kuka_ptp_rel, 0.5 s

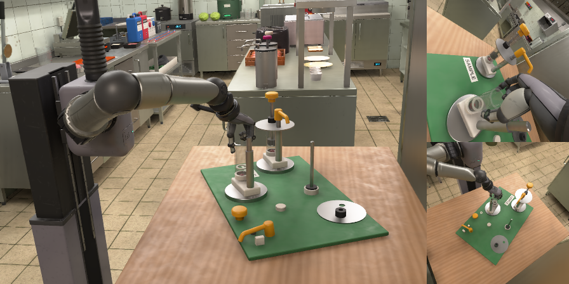R joints 127 46 59 119 98 41 -159, 453 -20 143, 0 0 -100, 65 76 0, 31, tips 13 9 104, 13 69 105, 5 36 62, -8 34 55. Torso joints 770. Base. Camera 598 -1201 583, -17 93 -34, 98 17 -5

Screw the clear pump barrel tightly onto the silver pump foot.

PTP_REL {A1 -0.12, A2 0.34, A3 0.06, A4 -0.13, A5 0.69, A6 -0.02, A7 -1.02}
GRIP(23.0)
SET_thumb({thumb_x -0.1, thumb_y 5.1, thumb_z 0.0})
SET_index({index_x 0.0, index_y -5.2, index_z 0.0})
